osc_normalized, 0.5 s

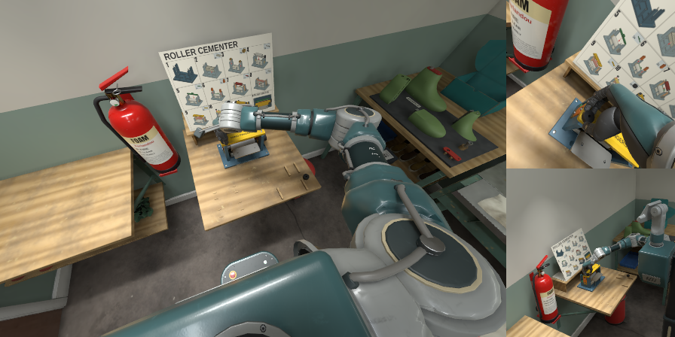R 593 -55 149, 0 0 -100, 99 17 0, 19, tips 12 29 124, 24 62 125, 6 63 125, -10 43 56, -22 42 51. Base. Head -19 59. Camera 118 -25 690, 48 -16 -86, -32 -95 0

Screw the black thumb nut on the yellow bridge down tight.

[0.000, -0.001, -0.001, 0.004, 0.002, -0.447, 0.93, 0.010, 0.001, -0.001, 0.000, 0.000, 0.000, 0.000, 0.000, 0.000, 0.000, 0.000, 0.000, 0.000, 0.000, 0.000, 0.000, 0.000, 0.000, 0.000, 0.000]
